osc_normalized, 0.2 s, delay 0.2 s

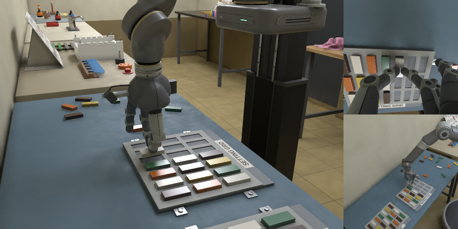R 597 294 58, -5 -8 -100, -12 -99 9, 1, tips 0 -14 176, 30 96 176, 0 10 179, -30 94 177. Base. Camera 900 965 419, -44 -82 -37, -88 47 0

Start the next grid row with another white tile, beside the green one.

[0.006, -0.001, -0.038, 0.000, 0.000, 0.000, 1.00, 0.000, 0.000, 0.000, 0.000, 0.000, 0.000, 0.000, 0.000, 0.000, 0.000, 0.000, 0.000, 0.000, 0.000, 0.000]
